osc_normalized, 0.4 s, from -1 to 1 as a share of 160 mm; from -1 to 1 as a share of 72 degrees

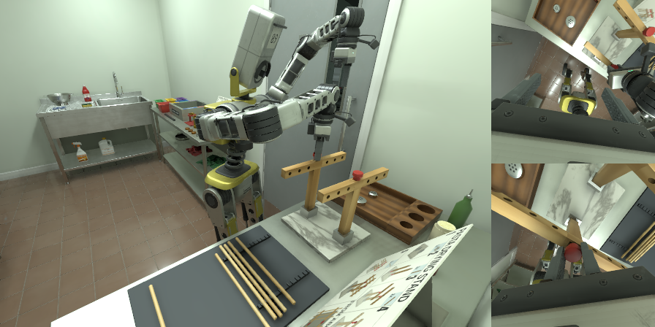R 386 -36 280, 0 0 -100, 36 -93 0, 28. L 380 136 501, 0 0 -100, 0 -100 0, 110. Base. Camera 604 -780 602, -52 73 -44, 81 58 0

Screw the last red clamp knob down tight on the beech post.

[0.000, 0.000, 0.002, 0.000, 0.000, -0.159, 1.00, 0.000, 0.000, 0.000, 0.000, 0.000, 0.000, -1.00, 0.000, 0.000, 0.000]
